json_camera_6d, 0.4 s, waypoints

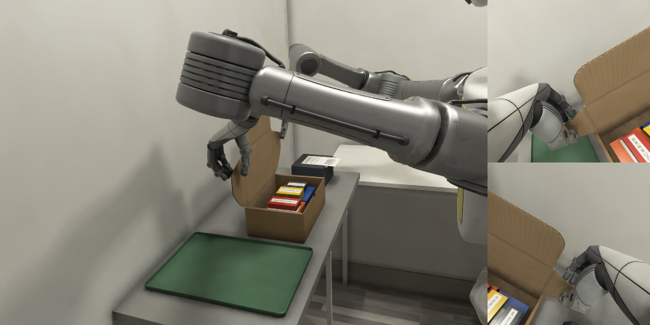R 97 -85 1262, 11 98 18, -90 2 43, 24, tips 15 31 134, 25 71 135, 6 71 136, -11 71 131. L -19 20 1011, 22 88 42, 91 -3 -42, 24, tips 15 -31 134, 25 -71 135, 6 -71 135, -11 -71 132. Base. Camera 565, -9 -94 -34
{"right": {"position": [0.097, -0.085, 1.262], "rotation": [-0.415, 0.214, -0.885, -0.903, 0.024, 0.429], "gripper": 0.024, "thumb": [0.015, 0.031, 0.134], "index": [0.025, 0.071, 0.135], "middle": [0.006, 0.071, 0.136], "ring": [-0.011, 0.071, 0.131]}, "left": {"position": [-0.019, 0.020, 1.011], "rotation": [0.357, -0.475, 0.805, 0.908, -0.025, -0.418], "gripper": 0.024, "thumb": [0.015, -0.031, 0.134], "index": [0.025, -0.071, 0.135], "middle": [0.006, -0.071, 0.135], "ring": [-0.011, -0.071, 0.132]}, "base": [0.000, 0.000, 0.000]}

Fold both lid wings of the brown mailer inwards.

{"right": {"position": [0.097, -0.085, 1.263], "rotation": [-0.417, 0.219, -0.882, -0.903, 0.013, 0.430], "gripper": 0.012, "thumb": [0.016, 0.036, 0.134], "index": [0.025, 0.064, 0.135], "middle": [0.006, 0.063, 0.135], "ring": [-0.011, 0.063, 0.131]}, "left": {"position": [-0.020, 0.019, 1.011], "rotation": [0.365, -0.467, 0.805, 0.907, -0.014, -0.420], "gripper": 0.010, "thumb": [0.017, -0.038, 0.134], "index": [0.025, -0.063, 0.135], "middle": [0.006, -0.063, 0.135], "ring": [-0.011, -0.062, 0.132]}, "base": [0.000, 0.000, 0.000]}
